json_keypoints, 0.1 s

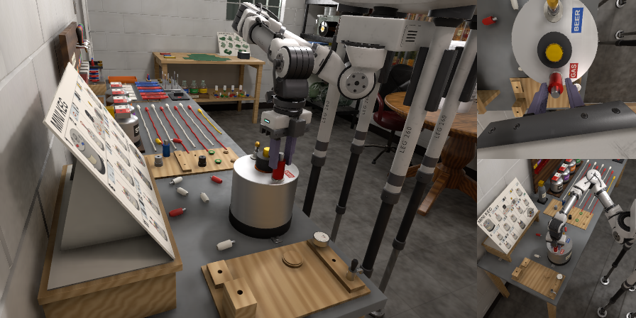R 615 89 208, 0 1 -100, -100 5 0, 34. Base. Camera 1104 533 518, -57 -70 -43, -80 60 7
{"arm": {"points": [615.3, 87.8, 328.0, 642.1, 87.3, 208.0, 588.4, 89.8, 208.0]}, "base": [0.0, 0.0, 0.000]}

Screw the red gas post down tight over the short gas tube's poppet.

{"arm": {"points": [616.6, 88.1, 327.9, 641.2, 98.8, 207.9, 591.3, 78.8, 208.0]}, "base": [-0.1, -0.1, 0.000]}
